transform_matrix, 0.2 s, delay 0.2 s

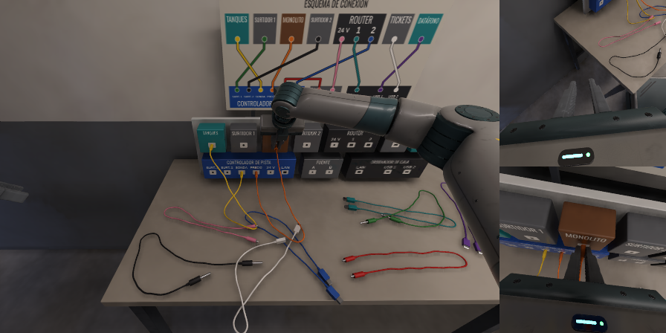R 804 -98 201, 56 0 -83, 0 -100 0, 11. L 501 555 245, 47 -33 -82, -57 -82 0, 30. Base. Head 0 36. Camera 137 1 589, 81 0 -59, 0 -100 0
right matrix: 0.827 0.004 0.562 0.804 0.006 -1.000 -0.001 -0.098 0.562 0.004 -0.827 0.201; gripper: 0.011
left matrix: 0.676 -0.567 0.471 0.501 -0.463 -0.824 -0.328 0.555 0.574 0.004 -0.819 0.245; gripper: 0.030
base: 0.000 0.000 0.000
head: -0.002 0.628

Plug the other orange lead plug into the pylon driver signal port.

right matrix: 0.822 0.005 0.570 0.804 0.006 -1.000 0.000 -0.098 0.570 0.003 -0.822 0.201; gripper: 0.030
left matrix: 0.676 -0.567 0.470 0.503 -0.463 -0.824 -0.328 0.555 0.573 0.004 -0.819 0.244
base: 0.001 0.000 0.001
